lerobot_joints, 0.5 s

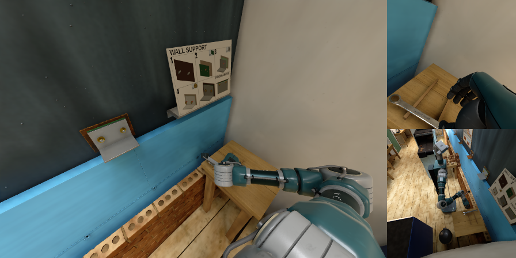R joints -12 70 -22 128 3 -94 125, 384 -406 951, 28 -16 -95, 27 -93 24, 39, tips 15 19 125, 22 74 126, 4 74 125, -12 74 121, -27 77 110. Torso joints 811. Base. Head -32 40. Camera 124 -51 1542, 65 -40 -64, -53 -85 0
{"j1.pos": -11.7, "j2.pos": 70.4, "j3.pos": -22.0, "j4.pos": 128.2, "j5.pos": 2.8, "j6.pos": -94.1, "j7.pos": 124.6, "grip.pos": 41, "thumb_x.pos": 14.6, "thumb_y.pos": 19.4, "thumb_z.pos": 124.7, "index_x.pos": 21.5, "index_y.pos": 73.8, "index_z.pos": 125.6, "middle_x.pos": 3.9, "middle_y.pos": 73.9, "middle_z.pos": 125.3, "ring_x.pos": -12.4, "ring_y.pos": 74.4, "ring_z.pos": 121.3, "little_x.pos": -27.3, "little_y.pos": 76.6, "little_z.pos": 109.5, "t1.pos": 811.0, "forward.pos": 0.0, "left.pos": 0.0, "turn_left.pos": 0.0, "pan.pos": -31.9, "tilt.pos": 40.0}

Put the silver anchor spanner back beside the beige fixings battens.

{"done": true}
